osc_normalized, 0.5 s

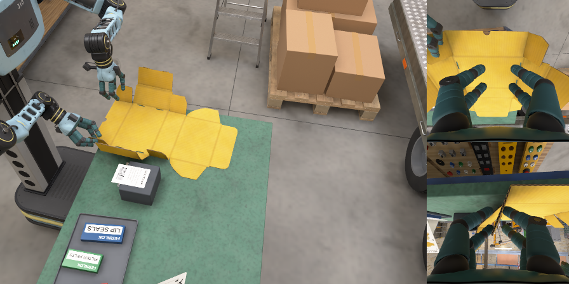R 376 -142 52, 79 -1 -61, 1 100 -1, 14, tips 19 -15 131, 19 15 131, -19 14 131, -19 -15 131. L 405 29 144, 14 0 -99, 0 100 0, 41, tips 19 29 131, 19 -28 131, -19 -28 131, -19 28 131. Base. Camera 945 -889 1135, -10 62 -78, 97 23 6

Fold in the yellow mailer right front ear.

[-0.003, 0.083, 0.000, -0.039, -0.019, -0.058, 0.86, 0.000, 0.039, 0.000, 0.000, 0.024, 0.001, 0.000, -0.045, 0.000, 0.000, -0.016, 0.002, 0.000, 0.000, 0.000, 0.000, 0.000, 0.000, 0.26, 0.000, 0.000, 0.000, 0.000, 0.000, 0.000, 0.000, 0.000, 0.000, 0.000, 0.000, 0.000, 0.000, 0.000, 0.000]
